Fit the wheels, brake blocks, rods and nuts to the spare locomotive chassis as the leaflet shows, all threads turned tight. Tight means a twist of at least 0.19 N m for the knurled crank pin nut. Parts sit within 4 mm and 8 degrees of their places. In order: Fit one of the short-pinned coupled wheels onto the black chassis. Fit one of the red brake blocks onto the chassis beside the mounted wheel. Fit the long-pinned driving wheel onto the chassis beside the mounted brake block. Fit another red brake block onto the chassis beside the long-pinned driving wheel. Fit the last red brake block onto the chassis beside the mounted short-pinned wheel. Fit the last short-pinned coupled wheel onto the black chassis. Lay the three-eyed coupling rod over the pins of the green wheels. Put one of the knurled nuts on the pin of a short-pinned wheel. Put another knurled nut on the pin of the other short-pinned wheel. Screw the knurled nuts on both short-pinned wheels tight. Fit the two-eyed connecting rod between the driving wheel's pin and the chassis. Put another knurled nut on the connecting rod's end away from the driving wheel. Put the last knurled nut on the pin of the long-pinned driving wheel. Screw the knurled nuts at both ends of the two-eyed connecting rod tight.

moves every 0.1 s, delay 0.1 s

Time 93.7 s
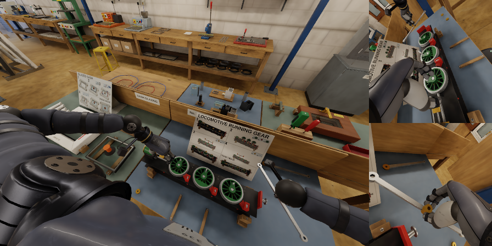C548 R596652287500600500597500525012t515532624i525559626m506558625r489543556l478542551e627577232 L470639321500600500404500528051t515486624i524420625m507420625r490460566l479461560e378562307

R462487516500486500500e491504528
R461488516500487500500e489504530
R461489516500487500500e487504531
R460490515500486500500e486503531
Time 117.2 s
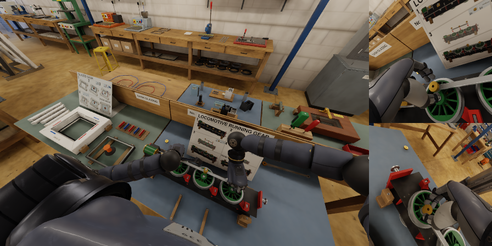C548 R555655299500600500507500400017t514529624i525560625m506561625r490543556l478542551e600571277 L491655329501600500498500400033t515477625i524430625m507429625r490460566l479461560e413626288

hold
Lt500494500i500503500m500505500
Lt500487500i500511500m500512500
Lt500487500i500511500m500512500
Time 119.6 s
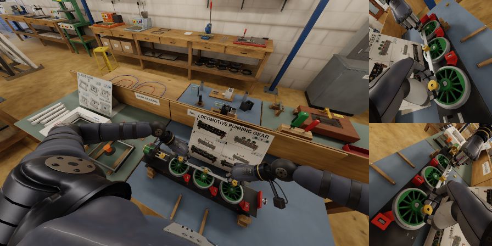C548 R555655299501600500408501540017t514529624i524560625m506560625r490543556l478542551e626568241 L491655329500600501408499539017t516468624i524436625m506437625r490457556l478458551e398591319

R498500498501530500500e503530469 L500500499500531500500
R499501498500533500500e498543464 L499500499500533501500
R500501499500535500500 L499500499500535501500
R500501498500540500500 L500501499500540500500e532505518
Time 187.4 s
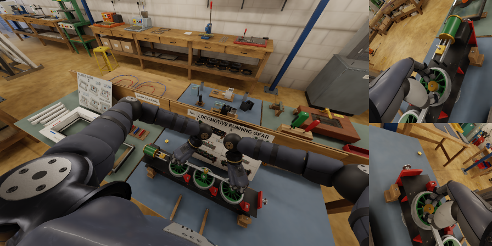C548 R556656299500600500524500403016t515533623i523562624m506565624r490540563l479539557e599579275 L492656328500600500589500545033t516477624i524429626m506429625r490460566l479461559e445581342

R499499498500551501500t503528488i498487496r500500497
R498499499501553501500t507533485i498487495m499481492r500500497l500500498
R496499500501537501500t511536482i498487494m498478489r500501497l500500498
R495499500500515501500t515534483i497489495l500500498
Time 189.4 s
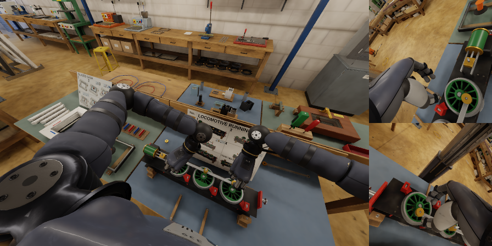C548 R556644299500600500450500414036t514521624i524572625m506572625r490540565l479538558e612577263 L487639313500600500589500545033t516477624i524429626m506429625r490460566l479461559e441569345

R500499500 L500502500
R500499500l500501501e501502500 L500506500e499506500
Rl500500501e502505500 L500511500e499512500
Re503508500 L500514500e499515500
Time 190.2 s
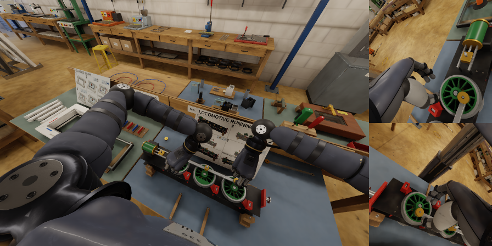C548 R556635299500600500449500414036t515521624i524572625m506572625r490540566l479539560e613571263 L487639313500600500589500545033t516477624i524429626m506429625r490460566l479461559e441568345

Re501505500 L500510499e500510500
L500505500
hold
hold
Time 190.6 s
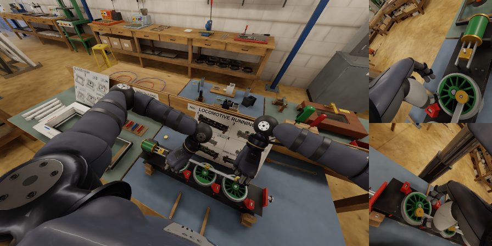C548 R556631299500600500449500414036t515521624i524572625m506572625r490540566l479539560e614570263 L487639313500600500589500545033t516477624i524429626m506429625r490460566l479461559e441570345

R500501499
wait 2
Rt500499500i499502501m500499500
Rt500491501i498511502m499490494
Rt500479501i496522501m499475476
Rt500472499i495527498m500473463
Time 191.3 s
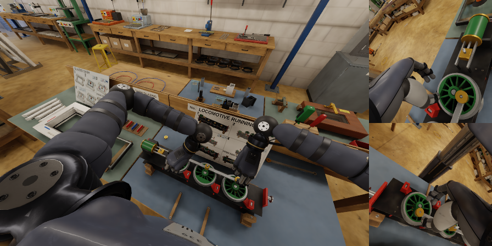C548 R556632299500600500449500414042t515516625i523580627m505565621r490540566l479539560e614571263 L487639313500600500589500545033t516477624i524429626m506429625r490460566l479461559e441570345

Rt500476498i494521497m502486463
Ri495511497m501497477
Rm500499490
Rm500499494
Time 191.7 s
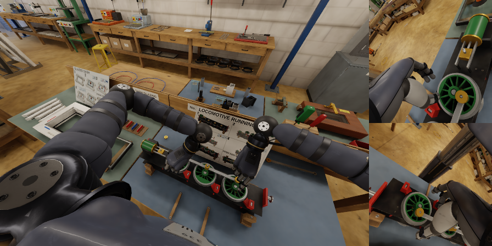C548 R556632299500600500449500414071t515489623i516605624m506545579r490540566l479539560e614571263 L487639313500600500589500545033t516477624i524429626m506429625r490460566l479461559e441570345

hold
hold
hold
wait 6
R513504504500511500500t501504501i500496501 L496495514500488500500t499502500i500498500m500498500
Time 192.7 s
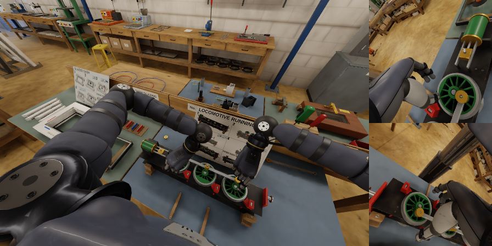C548 R556632299500600500449500414071t515488623i515605623m506544575r490540566l479539560e614571263 L487639313500600500589500545033t516477624i524429626m506429625r490460566l479461559e441570345

R528509508500524500500t501515502i500484501 L493491530500476500500t499503500i500497500m500497500
R541514511500534500500t501516498i500482496 L490490542500466500500
R549517513500541500500t500513495i500485491 L489492550500458500500t500501500
R553517514501544500500t500511488i501487484e518502463 L487497553500455500500e466494492
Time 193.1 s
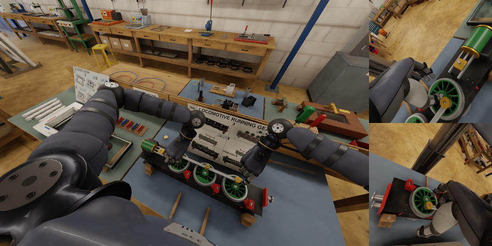C548 R569636303500600500420500440047t516504623i515587622m506544575r490540566l479539560e621573250 L484635327499600500564500577038t515480624i524427626m506427625r490460566l479461559e427567343

R553517515501544500500t500511485i501489488e515501466 L486505551500455499500e472497491
R552517515501544500500t501512488i501490493e511503469 L485513549501455499500e476503491
R551517515500544500500t501512493i501491498e508504472 L483521546501455500500e480507491
R551517515500544500500t501510498i501495500e506503476 L482527543500456500500
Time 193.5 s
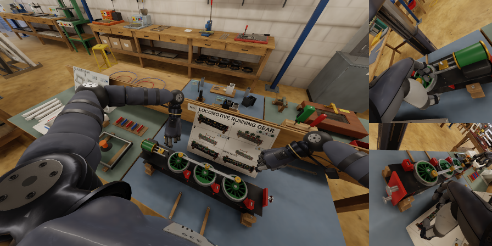C548 R590643309500600500400500496028t516516609i516574608m506544575r490540566l479539560e626573239 L478637347500600500508500600038t515480624i524427626m506426625r490460566l479461559e418566340

R551518516501544499500t500503500i500496500 L482530542501456500500
R550518516501544499500i500498500 L482533541501455500500
R549517517501544500500t500499500 L482534540501456500500
R548518518501544500500t500503500e500502496 L484532535501460500500e494513494
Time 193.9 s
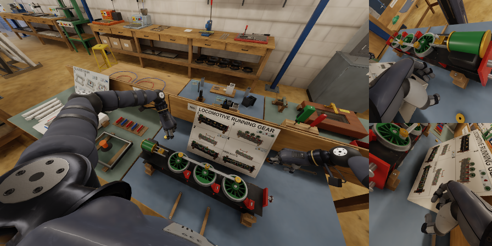C548 R615652316500600500425500566017t517523607i517568608m506543574r490540566l479539560e628576229 L469652369500600499436500576038t515480624i524427626m506426625r490460566l479461559e411573335

R547519519501544499500t500501499i500498499 L487528530501466500500e497510495
R546518520501544499500t501504498i501494498m500500498r500501498l500500498 L491521521501475500500
R545518520501543500500t500501500i500499500m500500499r499500500l500500499 L495514512501485499500
R540517519500539500500t500504499i500497499m500500499r500500499 L498507505501493500500
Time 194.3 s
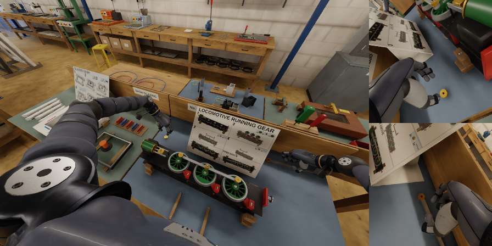C548 R634659323500600500475500597014t517526606i518565607m506543574r490540566l479539559e627576231 L464662380500600499409500542038t515480624i524427626m506426625r490460566l479461559e410577334

R534514517500534499500t500500501i499503501m500500501r500500501l500500501
R524509513501525499500e494494524
R515505509501515499500
R507503505500507499500i500501500
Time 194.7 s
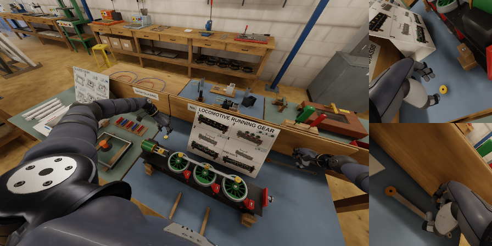C548 R650665330499600500526500597013t517527606i517566607m506543574r490540566l478539559e625576241 L463664381500600500407500536038t515480624i524427626m506426625r490460566l479461559e410578333

R502501502500502499500 L500500500
hold
hold
hold
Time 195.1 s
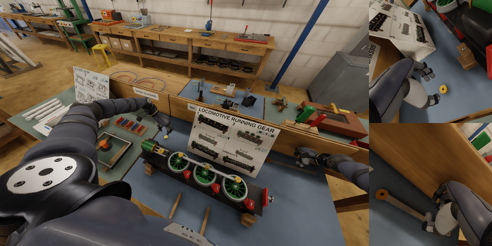C548 R652666331500600500532499595014t517527607i517567608m506543574r490540566l478539559e624575243 L463664382500600500407500536038t515480624i524427626m506426625r490460566l479461559e410578334

hold
R498500500
hold
hold
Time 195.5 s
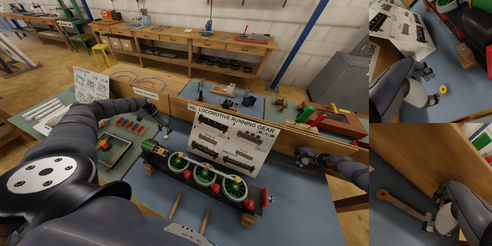C548 R652666331500600500532500595014t517527607i517567608m506543574r490540566l478539559e624575243 L463664382500600500407500536038t515480624i524427626m506426625r490460566l479461559e410578334

R500500500
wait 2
R499512499500501500500
R499525497
R499532497499501500500
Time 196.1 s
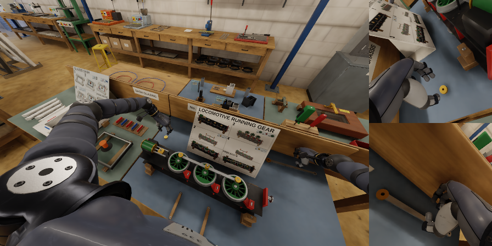C548 R651669331500600500533500594014t517527607i517567608m506543574r490540566l478539559e622579245 L463664382500600500407500536038t515480624i524427626m506426625r490460566l479461559e410578334

R501532498
R500528499
R500521499
R500513500
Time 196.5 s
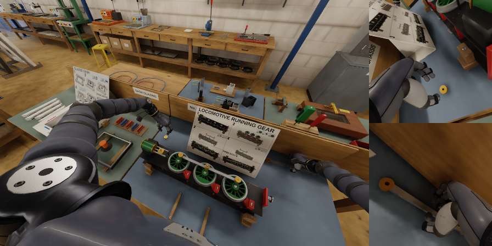C548 R651681330500600499533501594014t517527607i517567608m506543574r490540566l478539559e617588247 L463664382500600500407500536038t515480624i524427626m506426625r490460566l479461559e410578333

R500507500
hold
hold
hold
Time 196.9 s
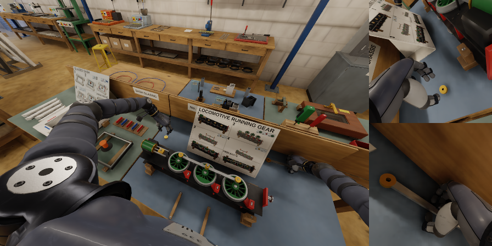C548 R652684330500600500534500594013t517527606i518567607m506543574r490540566l478539559e615592249 L463664382500600500407500536038t515480624i524427626m506426625r490460566l479461559e410578334

R499503500500500501500t500505500i500496501 L500500500
hold
Ri500496501
Ri501496500
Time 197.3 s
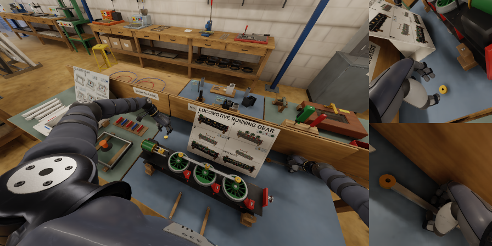C548 R652684330500600500534500594008t517531606i518564607m506543574r490540566l478539559e615592249 L463664382500600500407500536038t515480624i524427626m506426625r490460566l479461559e410578334

Ri500496500
R500503498t500497500i500496501 L501500500
Ri500496501
Ri500496501
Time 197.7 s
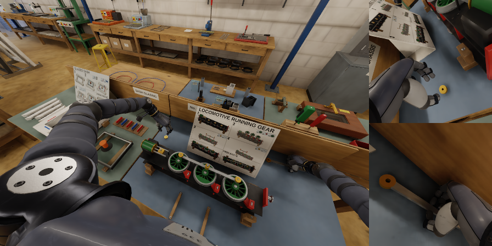C548 R652684331500600501534500594006t517530606i518560607m506543574r490540566l478539559e615592249 L463664382500600500407500536038t515480624i524427626m506426625r490460566l479461559e410578334

Ri500496500
Ri501496500
Ri500496500
Rt501503499i501498499
Rt501510496i501493496m500500497r500500497l501501498
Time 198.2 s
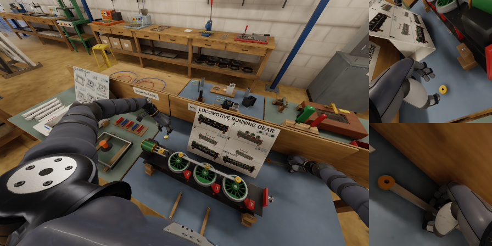C548 R652684330500600500534500594005t517529606i519555607m506543574r490540566l478539559e615592249 L463664381500600500407500536038t515480624i524427626m506426625r490460566l479461559e410578334

Rt502516493i503488492
Rt502515493i503487492m500500497r500500497l501500497
Rt502515492i503484490m500500497r500500497l500500498
R500503499i504484491m500500497r500500497l500500498
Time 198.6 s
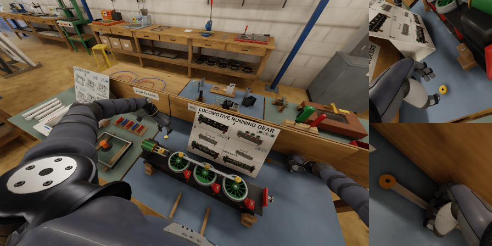C548 R652684330500600500534500594002t517533606i519557607m506543571r490540563l479540557e615592249 L464664382500600500407500536038t515480624i524427626m506426625r490460566l479461559e410578334

Rm500500497r500500497l500500498
hold
R499500500i504484490m500500497r500501497l500501498
R499493500
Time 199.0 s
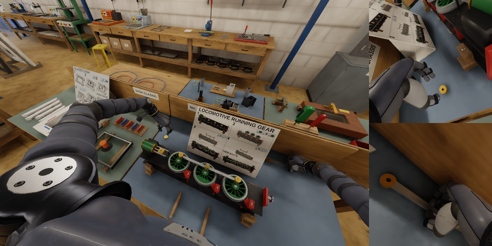C548 R652684330500600500534500594002t518533607i518557608m506543567r490540560l479540554e615592249 L463664382500600500407500536038t515480624i524427626m506426625r490460566l479461559e410578334

R499487499i504483489m500500497l500501498
R499483498500499500500m500501498r499501498l500501498e512481494
R492480493500493500500e515480488
R483477486500485500500
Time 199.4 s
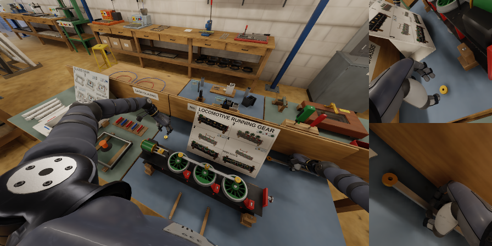C548 R649678329500600500529500596003t518533607i518556608m506544564r490542557l478541552e620584245 L463664381500600500407500536038t515480624i524427626m506426625r490460566l479461559e410578333

R477475480500480500500i504483488m500501499r500502499
R473473479500478500500
R470473480500478500500
R467474482500481501500
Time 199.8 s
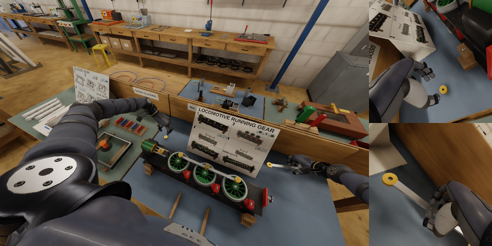C548 R640668321501600500502500600003t518533607i518556608m506545563r490543556l478542551e626578234 L463664382500600500407500536038t515480624i524427626m506426625r490460566l479461559e409578334

R465475485500484501500
R463476487500487500500
R462478488500489501500e505483486
R462479489500491501500
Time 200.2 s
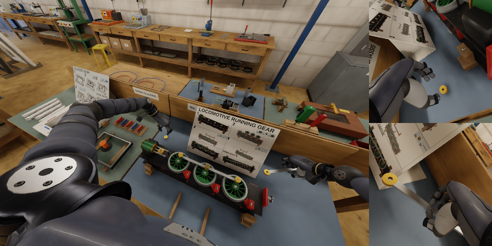C548 R625658315501600500480500598003t518533607i518556608m506545563r490543556l478542551e630572223 L463664381500600500407500536038t515480624i524427626m506426625r490460566l479461559e410578333

R461480490500492500500
R460481490500492500500
R460481491500491501500
R461482491499490501500
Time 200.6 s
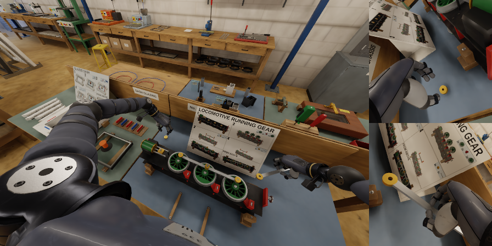C548 R605649309500600500466500594003t518533607i518556608m506545563r490543556l478542551e631566218 L463664381500600500407500536038t515480624i524427626m506426625r490460566l479461559e410578333

R460482492499488500500
R459483492500486500500t500515491
R459485493500485501500
R459486495500483501500e499496514
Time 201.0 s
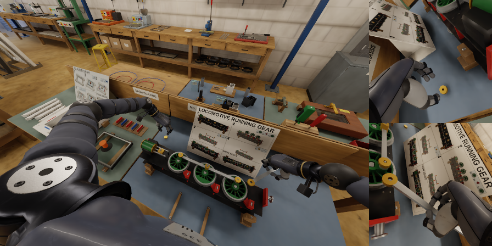C548 R590642306501600500450500586003t518533607i518556608m506545563r490543556l478542551e631565218 L463664381500600500407500536038t515480624i524427626m506426625r490460566l479461559e410578333

R458487498500480500500e498496522
R457490500499478500500
R457492503500475501500
R459492506500474501500
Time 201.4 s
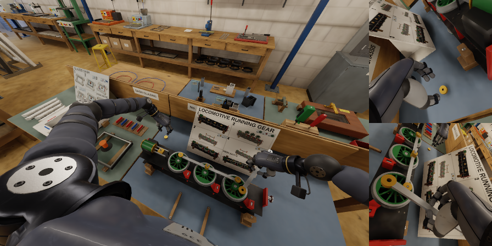C548 R571637306500600500425500566003t518533607i518556608m506545563r490543556l478542551e631564226 L463664381500600500407500536038t515480624i524427626m506426625r490460566l479461559e410578334

R461494506500473500500
R462495506500473500500
R463496507500473500500e483504542
R464495508500473500500e481504541
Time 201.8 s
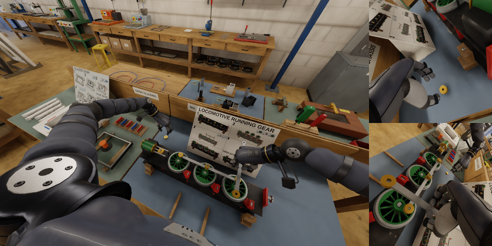C548 R552635309500600500403500525003t518533607i518556608m506545563r490543556l478542551e624566247 L463664382500600500407499536038t515480624i524427626m506426625r490460566l479461559e410578334

R464496509500473500500e477505542
R465496508500473501500
R466496508500473500500
R466497508500473500500
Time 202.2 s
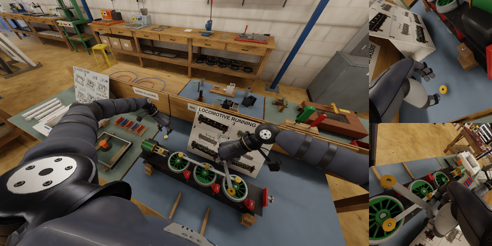C548 R538634312500600500401500489003t518533607i518556608m506545563r490543556l478542551e616568260 L463664381500600500407500536038t515480624i524427626m506426625r490460566l479461559e410578333

R465496509500473500500
R465496509500473500500e460502536
R466497508500473500500e457500534
R467497508500473500500e455499531
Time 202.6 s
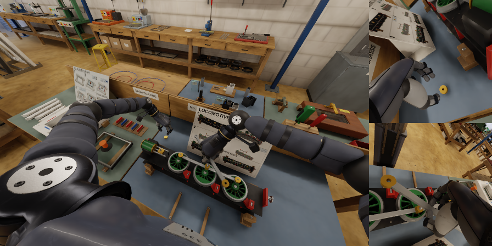C548 R523633316500600500414500449003t518533607i518556608m506545563r490543556l478542551e600571277 L463664381500600500407500536038t515480624i524427626m506426625r490460566l479461559e410578333

R467496508500474500500
R466496509501474499500e449504523
R466497509501473500500e444507520
R467497509500473500500
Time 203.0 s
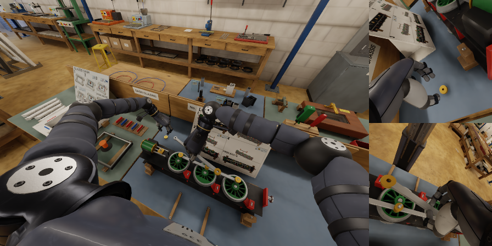C548 R508631320500600500442500419003t518533607i518556608m506545563r490543556l478542551e579572289 L463664381500600500407500536038t515480624i524427626m506426625r490460566l479461559e410578333

R472500507500478500500
R482505504501486499500t499514491i504483487
R493506501501493500500
R499503500
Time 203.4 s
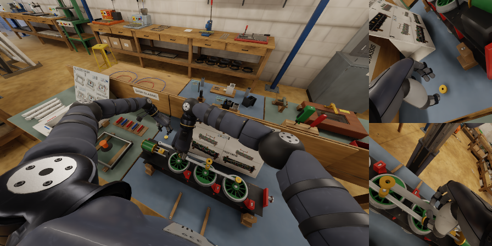C548 R497633323500600500468500405003t517533607i519556608m506545563r490543556l478542551e557573294 L464664381500600500407500536038t515480624i524427626m506426625r490460566l479461559e410578333

hold
hold
hold
hold
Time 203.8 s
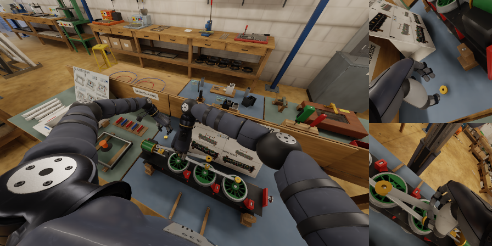C548 R497633323500600500468500405003t516533607i519556608m506545563r490543556l478542551e556573294 L463664381500600500407500536038t515480624i524427626m506426625r490460566l479461559e410578333

hold
hold
R502498499
R502498499
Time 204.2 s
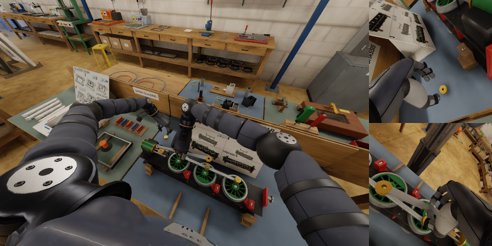C548 R497633323500600500468500405003t516533607i519556608m506545563r490543556l478542551e556573294 L463664381500600500407500536038t515480624i524427626m506426625r490460566l479461559e410578333

hold
hold
R500501499499501499500
R500504499499502498500
R500505499500502498500
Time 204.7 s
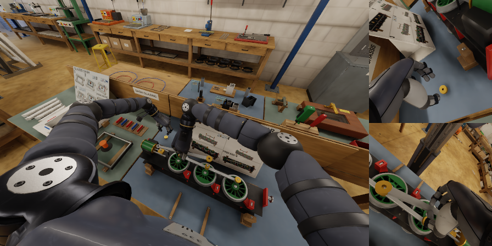C548 R498633323500600500467500406003t516533607i519556608m506545563r490543556l478542551e557573294 L463664381500600500407500536038t515480624i524427626m506426625r490460566l479461559e410578333

R500504499500503498500
R500504498500503499500
R500504498500503499500
R500504499499503498500e498508498
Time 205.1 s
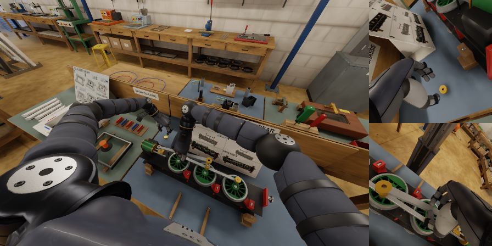C548 R498636322503600499463500407003t516533607i519556608m506545563r490543556l478542551e557575294 L463664381500600500407500536038t515480624i524427626m506426625r490460566l479461559e410578333

R500504499499502498500e498509497
R500504499500502499500
R500504499500503499500
hold
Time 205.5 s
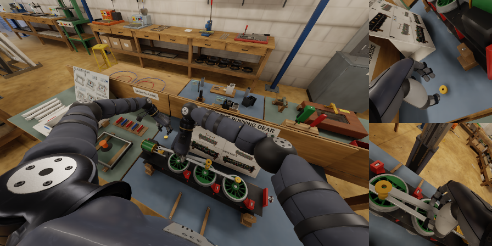C548 R498638322505600498460500408003t516533607i519556608m506545563r490543556l478542551e556577293 L463664381500600500407500536038t515480624i524427626m506426625r490460566l479461559e410578333

hold
hold
R500500500500500499500t502514492
hold
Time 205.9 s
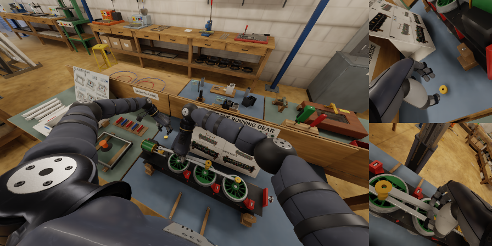C548 R498638322506600498458500409003t516533607i519556608m506545563r490543556l478542551e556578293 L463664381500600500407500536038t515480624i524427626m506426625r490460566l479461559e410578333

R500500500
R500501500
hold
R500501499
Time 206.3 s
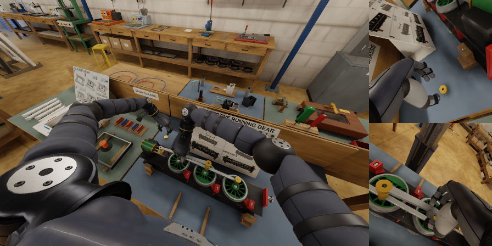C548 R498639322506600498458501409003t516533607i519556608m506545563r490543556l478542551e555578293 L463664381500600500407500536038t515480624i524427626m506426625r490460566l479461559e410578333

R500501499
R500502500
R500502500
R500502499
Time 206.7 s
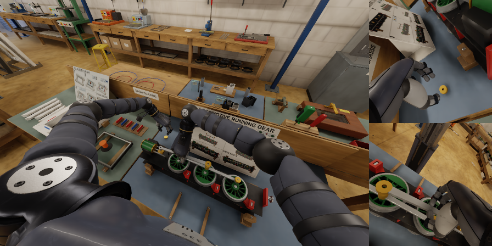C548 R498640322506600498458501409003t516533607i519556608m506545563r490543556l478542551e555578293 L463664381500600500407500536038t515480624i524427626m506426625r490460566l479461559e410578333

hold
hold
R500499500
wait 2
R499499499
hold
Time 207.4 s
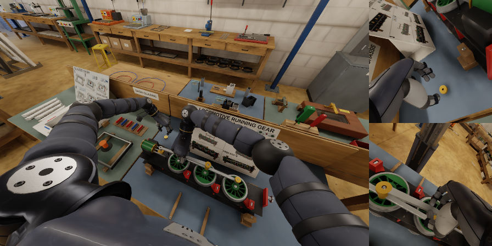C548 R498641322506600498458501409003t516533607i519556608m506545563r490543556l478542551e555579293 L463664381500600500407500536038t515480624i524427626m506426625r490460566l479461559e410578333

hold
R499499499
hold
hold
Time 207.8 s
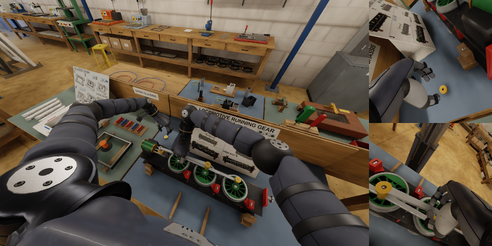C548 R497641322506600498458501409003t516533607i519556608m506545563r490543556l478542551e555579293 L463664381500600500407500536038t515480624i524427626m506426625r490460566l479461559e410578333

hold
hold
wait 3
R499500500
hold
